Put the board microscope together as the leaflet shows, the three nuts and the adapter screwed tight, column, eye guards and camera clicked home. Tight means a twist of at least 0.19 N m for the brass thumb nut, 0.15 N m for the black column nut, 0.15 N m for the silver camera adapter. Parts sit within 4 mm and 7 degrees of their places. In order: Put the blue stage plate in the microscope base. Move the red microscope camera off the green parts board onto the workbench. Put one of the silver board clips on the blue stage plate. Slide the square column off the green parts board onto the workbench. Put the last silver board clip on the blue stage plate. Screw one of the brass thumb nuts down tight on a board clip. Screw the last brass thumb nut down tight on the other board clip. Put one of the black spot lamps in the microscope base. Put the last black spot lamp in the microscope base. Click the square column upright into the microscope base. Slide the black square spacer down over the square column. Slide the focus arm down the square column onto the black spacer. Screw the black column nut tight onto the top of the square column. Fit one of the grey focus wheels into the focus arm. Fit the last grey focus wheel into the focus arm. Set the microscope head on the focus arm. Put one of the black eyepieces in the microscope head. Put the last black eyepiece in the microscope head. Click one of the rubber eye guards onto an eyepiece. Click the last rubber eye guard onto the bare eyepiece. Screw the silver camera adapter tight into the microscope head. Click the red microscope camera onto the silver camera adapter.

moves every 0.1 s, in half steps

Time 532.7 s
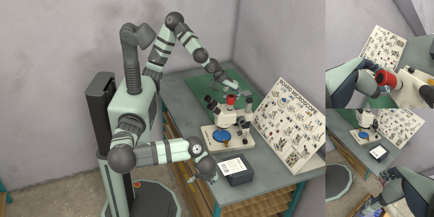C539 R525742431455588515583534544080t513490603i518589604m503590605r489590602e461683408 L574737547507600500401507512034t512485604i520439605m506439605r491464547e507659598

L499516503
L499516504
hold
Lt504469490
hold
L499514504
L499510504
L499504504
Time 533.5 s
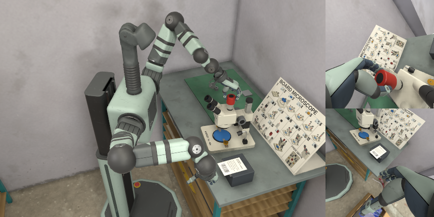C539 R525743431455588515583534544080t513490603i518589604m503590605r489590602e461683408 L574737547506600500401506512034t512486604i520439605m506439605r491464547e507660598

L499500503
L499496503
hold
L499496503
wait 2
Lt502483497i499508498m500508497
Lt500499500i500501500m500501500
Lt500501500i500499500m500499500
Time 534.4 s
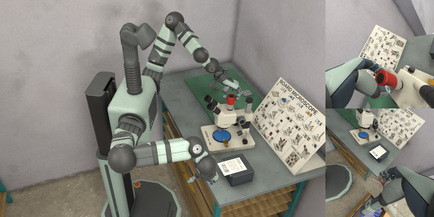C539 R525742431455588515583534544080t513490603i518589604m503590605r489590602e461683408 L574736547506600500401506512035t513487604i520439605m506439605r491464547e507659598

hold
Lt500500499i500499500m500499500
L497500503i500499500m500499500
Lt500504500i500495500m500495500
Lt500507500i500492500m500492500r500501504
Li500492500m500492500
Lt500503500r500501504
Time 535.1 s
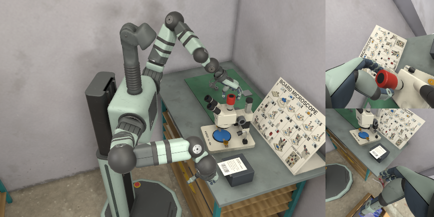C539 R525742431455588515583534544080t513490603i518589604m503590605r489590602e461683408 L574736547506600500401506512049t513493604i520431605m506431605r491464549e506659598

Lm499498500r501501504
Lt500499501r501501504
L496492501r500501504
L496482501t500499500r500501502e500502506
L496474501e501504510
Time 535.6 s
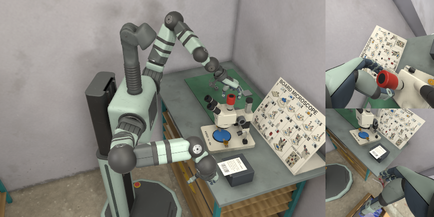C539 R525742431455588515583534544080t513490603i518589604m503590605r489590602e461683408 L574734547506600500401506512053t512494605i520428605m505428605r491466555e506659599

L497474503e501504510
L497480503e500502506
L498490501e503502501
hold
hold
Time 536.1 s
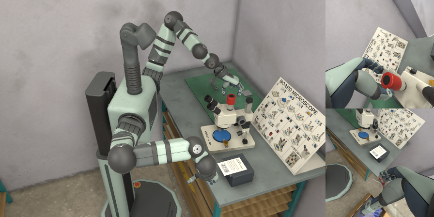C539 R525743431455588515583534544080t513490603i518589604m503590605r489590602e461683408 L574730547506600500401506512053t513493604i520428605m505428605r492466555e506660601

hold
L497480505t500496500i500504500m500503500e502504508
L499466511497504499500t500494500i500505500m500505500e501514529
L508482537486524494500i500505500m500505500
L514508565474544490500t500495500i500505500m500505500
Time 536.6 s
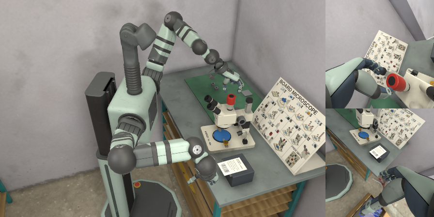C539 R525743431455588516583534544080t513490603i518589604m503590605r489590602e461683408 L575726550508600495402509519044t513489604i520433605m505432605r492466555e505664610

L510528577466554486500t500496500i500505500m500505500
L501540569465556484500t500496500i500505500m500505500
L490544554465558482500t500496500i500505500m500505500
L479546538467558481500t500496500i500505500m500505500
L468548531467560483500t500496500i500505500m500505500
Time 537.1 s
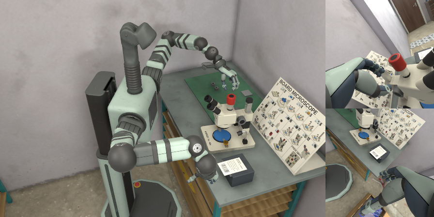C539 R525742432455588515583535544080t513490603i518589604m503590605r489590602e461683408 L574737565510591459427535559030t513483604i520440605m505440605r492466555e499710644

L454550525465562484500t500496500i500505500m500505500e472628517
L441550519463562482500t500496500i500505500m500505500e467574508
L433548507463560482500t500496500i500505500m500505500e474540504
L439538488470548486500t500496500i500505500m500505500
L460520473485528492500t500496500i500505500m500505500
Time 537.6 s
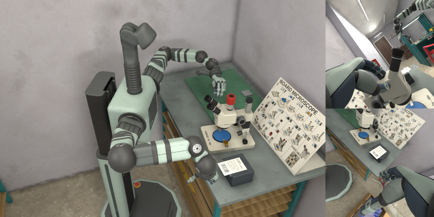C539 R525742432455588515583535544080t513490603i518589604m503590605r489590602e461683408 L560749567493573432471564571017t513478604i520448605m505448605r492466555e493730646

L479508469t500496500i500506500m500505500
L491500480498502501500t500496500i500506500m500505500
Lt500496500i500506500m500505500
L496500501500500500500t500496500i500506500m500505500
Lt500495500m500505500
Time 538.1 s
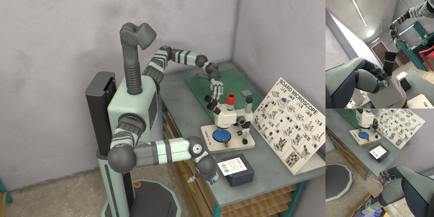C539 R525742432455588515583535544080t513490603i518589604m503590605r489590602e461683408 L557750562491571430474566571004t513472604i520456606m505455606r492466555e494729646

Lt500495500
Lt500495500
Lt499495500
L497498499t500497500
L497498497t501491496i498504498m500504497r500500499
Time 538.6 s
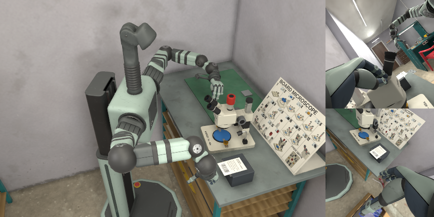C539 R525742432455588515583535544080t513490603i518589604m503590605r489590602e461683408 L557750562491571431474566571000t513466605i520458605m505458606r492466555e494729646

Lt502484493i497508497m499508495r500500498
Lt504471484i495514493m499514491r500500497
Lt504472484i496515492
Li495515492m500511493r500500498
L497498499i495513493r500500498
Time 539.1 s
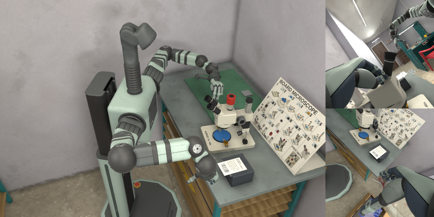C539 R525742432455588515583535544080t513490603i518589604m503590605r489590602e461683408 L557750562491571431474566571000t513457601i520460605m504465601r492466552e494729646

L496498495t504479487m499507495r500500498
L495498491r500500498
L496498489t504481488m499505497r500500498
L496500489r500499498
L495500491r500499498
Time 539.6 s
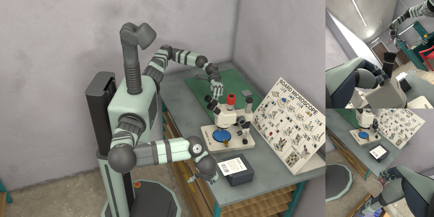C539 R525742432455588515583535544080t513490603i518589604m503590605r489590602e461683408 L557750560491571431474566571000t513456601i520460604m504467600r492466549e495728646

L496500495
Lr500499499
L497498499
Lr500499499
Lr500499499
hold
L497498497
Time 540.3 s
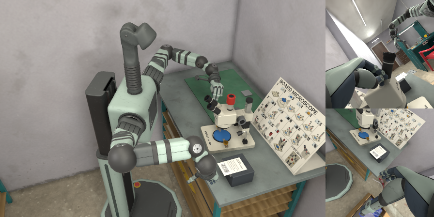C539 R525742432455588515583535544080t513490603i518589604m503590605r489590602e461683408 L557750559491571431474566571000t513456601i520461604m504468600r492464547e496728646

L496498495
L496498493
Lt504482489i496511494m500503498
L496500495t503486492i496510495m500503499r500500501
Lt502491496i497508497m500501501
Lt502497499i498505498m500499502r500501502
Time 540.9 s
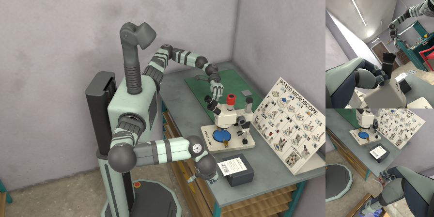C539 R525742432455588515583535544080t513490603i518589604m503590605r489590602e461683408 L556749558491571430474566571000t512456601i520462604m504468600r492464547e496727646

Lt501502501i499503499m501496503r500501502
Lt501502501i500501500m501493504r500501503
L498500494r500501503
Li499500500r500501503
L496498493
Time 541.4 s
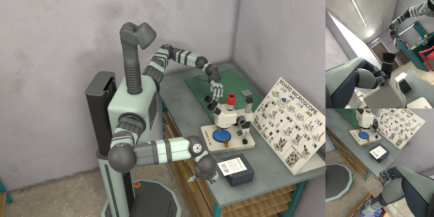C539 R525742432455588515583535544080t513490603i518589604m503590605r489590602e461683408 L556750558491571430474566571000t513459602i520461604m504468600r492466551e496727646

Lt501499499i499501499m501494503
Lt501497499i499502499m501495503
Lt501495498i499503498m501496502
Lt502494497r500500499
Lt501499500m501496504
L498498494t501500500
Lr500500501
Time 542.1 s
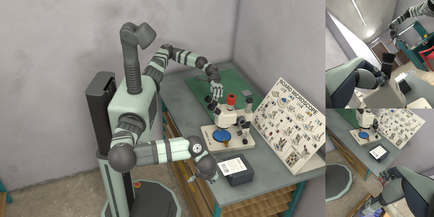C539 R525742432455588515583535544080t513490603i518589604m503590605r489590602e461683408 L556750558491571431474566571000t512460602i519463604m504469600r492466551e496727646

L498500492
hold
hold
L500500515t501499500i500501500m501494504
L503498537t501509502i503489503m502484506r500500501
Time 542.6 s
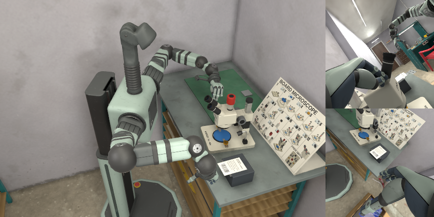C539 R525742432455588515583535544080t513490603i518589604m503590605r489590602e461683408 L557750560491571431474566571000t512460602i520461604m504469600r492466552e496727646

L507488561t500526503i503476503m503467507r500500502
L506476578t500534503i502468502m502459506r500500503
L507468586i500473499m501468503
L510464585t500518499i498485498m499482498
L509470567t500509499i498492498
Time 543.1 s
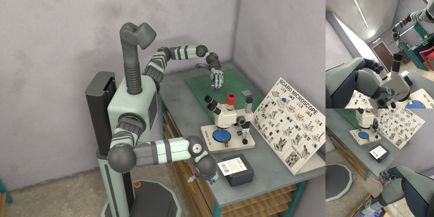C539 R525742432455588515583534544080t513490603i518589604m503590605r489590602e461683408 L560743581491571430474566571054t513494605i521428606m506427605r492466555e492731646

L503478543
L500488521
hold
L498498501
hold
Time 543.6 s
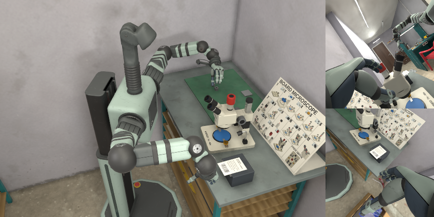C539 R525742432455588515583535544080t513490603i518589604m503590605r489590602e461683408 L560741585491571431474566571060t513497604i520425605m506424605r492466555e493729646

L497500497
L490504488496506495500
L479510475489512487500
L465520457483518478500
L456528443479524473500
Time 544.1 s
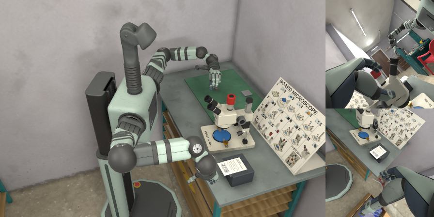C539 R525742432455588515583535544080t513490603i518589604m503590605r489590602e461683408 L555744577491566425490574566060t513497604i520425605m506424605r492466555e491732646

L456528441476524472500
L463522443479522475500
L477512455489514485500
L492504469496504495500
L497500484
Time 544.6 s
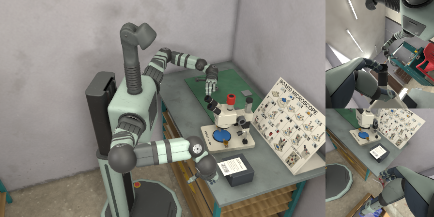C539 R525742432455588515583535544080t513490603i518589604m503590605r489590602e461683408 L549748565490558419510581557060t513497604i520425605m506424605r492466556e493732646

hold
hold
L498500501
hold
hold
L497498497
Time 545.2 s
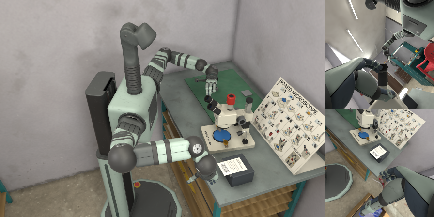C539 R525742432455588515583535544080t513490603i518589604m503590605r489590602e461683408 L549748565490558419510581557060t513497604i520425605m506424605r492466556e493732646

L498498494
L498498494
L498500494
L498498492
L498498494
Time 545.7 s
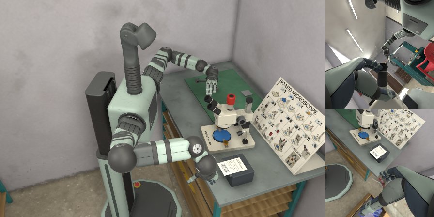C539 R525742432455588515583535544080t513490603i518589604m503590605r489590602e461683408 L550748563490558419510581557060t513497604i520425605m506424605r492466556e494731646

L497498497
hold
hold
hold
hold
L497500499
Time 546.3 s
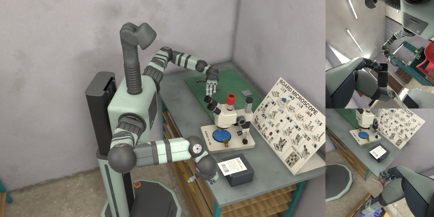C539 R525742432455588515583535544080t513490603i518589604m503590605r489590602e461683408 L550748562490558419510581557060t513497604i520425605m506424605r492466555e495731646

L497500497
L497498497
L497498497
hold
L497498497m500500501
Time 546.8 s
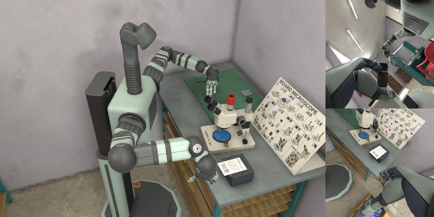C539 R525742432455588515583535544080t513490603i518589604m503590605r489590602e461683408 L550748562490558419509582557060t513497604i520425605m506425605r492466555e495730646

hold
Li499499500
hold
Lm499499500
L497500497
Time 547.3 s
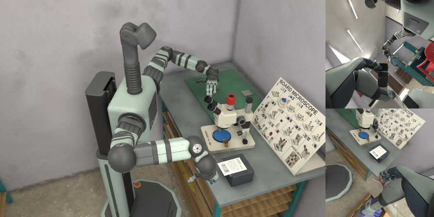C539 R525742432455588515583535544080t513490603i518589604m503590605r489590602e461683408 L550748562490558419510582557060t513497604i519424605m505425605r492466556e495730646

L496500495i501500500m499498500
hold
hold
L495500512
L493498532
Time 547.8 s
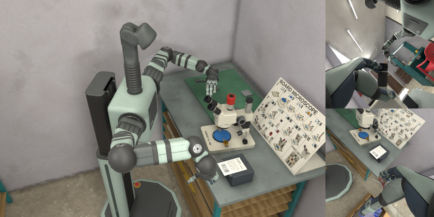C539 R525742432455588515583535544080t513490603i518589604m503590605r489590602e461683408 L550748564490558419510582557061t513497604i520424605m505424605r492466555e495731646

L490490554
L487482571m501501500
L485476578
L488474575
L492478559500502500500
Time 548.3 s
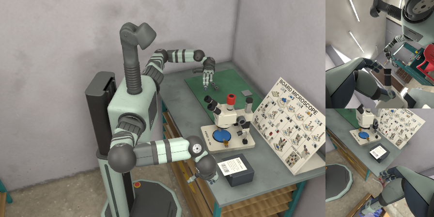C539 R525742432455588515583534544080t513490603i518589604m503590605r489590602e461683408 L547744581491558419509582557060t513497604i520424605m506424605r492466556e487735647

L494484540
L495490518
hold
hold
hold
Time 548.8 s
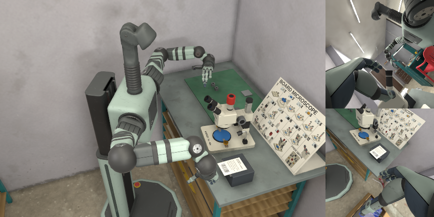C539 R525742432455588515583535544080t513490603i518589604m503590605r489590602e461683408 L546742586490558419510582557060t513497604i520424605m506424605r492466556e487733647

hold
hold
hold
hold
hold
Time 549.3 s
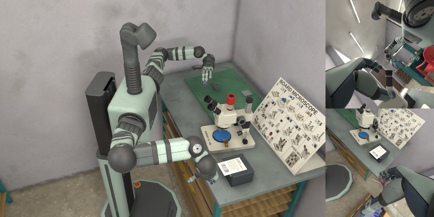C539 R525742432455588515583535544080t513490603i518589604m503590605r489590602e461683408 L547742586490558419510582557060t513497604i520424605m506424605r492466556e487733647

done
